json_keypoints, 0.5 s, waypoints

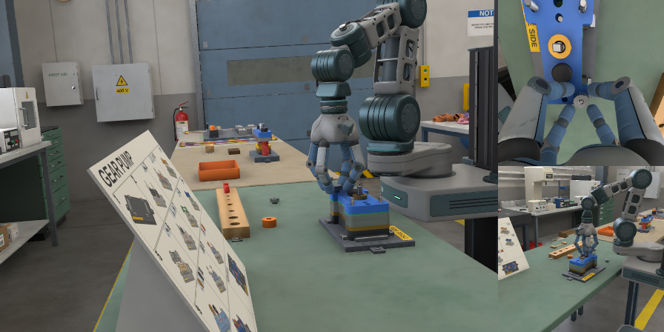R 365 208 950, 1 -1 -100, 71 -70 1, 35, tips 0 -27 157, 27 0 157, 0 27 157, -27 0 157. Base. Camera 656 1271 1177, -9 -98 -16, -99 10 -6
{"arm": {"points": [364.9, 208.7, 1070.3, 345.7, 227.1, 950.0, 385.2, 188.3, 950.6], "thumb": [0.0, -27.2, 157.2], "index": [26.9, 0.0, 157.2], "middle": [0.0, 27.1, 157.3], "ring": [-27.1, 0.0, 157.3]}, "base": [0.0, 0.0, 0.000]}

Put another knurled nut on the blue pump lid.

{"arm": {"points": [357.4, 190.3, 1113.5, 332.1, 203.3, 993.5, 382.5, 176.2, 993.6], "thumb": [0.0, -28.1, 157.2], "index": [28.9, 0.0, 157.2], "middle": [0.0, 27.9, 157.5], "ring": [-28.0, 0.0, 157.5]}}
